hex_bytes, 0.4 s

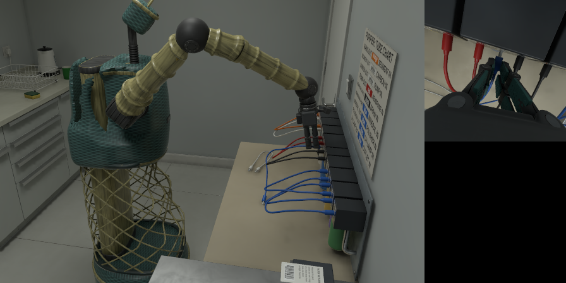R 404 639 1392, 20 98 -5, -21 -1 -98, 13. Base. Camera 1688, 0 41 91, 100 0 0

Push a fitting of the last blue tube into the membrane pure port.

8F07F182F800800800FF5800800800
